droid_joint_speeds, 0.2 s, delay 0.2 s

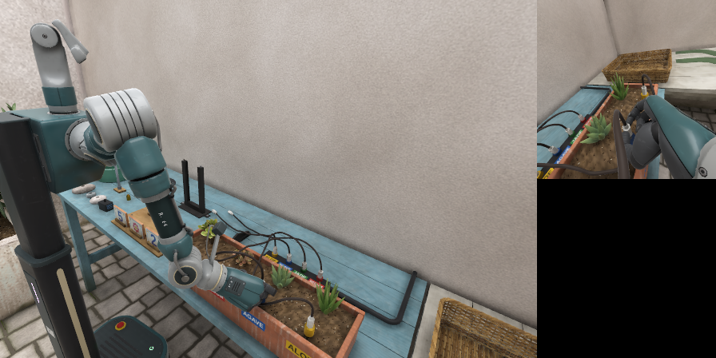R joints 41 126 -125 103 113 43 70, 95 -682 159, 74 -7 -67, -9 -100 1, 3, tips 17 34 107, 18 58 109, 6 45 63, -10 43 56, -22 42 50. Torso joints 745. Base. Camera -376 -915 690, 82 42 -40, 48 -88 6

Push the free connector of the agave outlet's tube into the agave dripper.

[0.05, -0.07, -0.07, -0.05, 0.03, 0.04, -0.02, 1.00, 0.000, 0.000, 0.000, 0.000, 0.000, 0.000, 0.000, 0.000, 0.000, 0.000, 0.000, 0.000, 0.000, 0.000, 0.000, 0.000, 0.000, 0.000, 0.00]
